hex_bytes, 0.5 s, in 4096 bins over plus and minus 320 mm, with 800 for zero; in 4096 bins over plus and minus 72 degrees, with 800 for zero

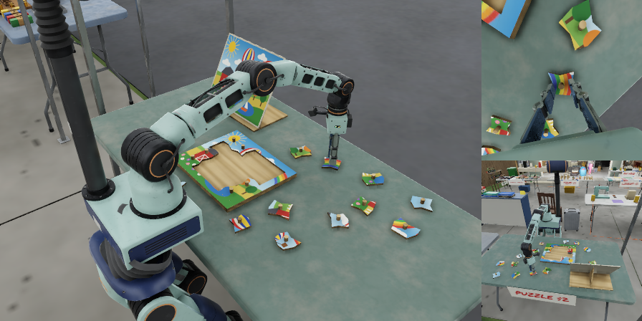R 291 978 1336, -1 100 0, 7 0 100, 34. Base. Camera 1019, -2 59 80, 100 3 0

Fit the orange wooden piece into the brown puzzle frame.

7FD803830800800800FF0800800800
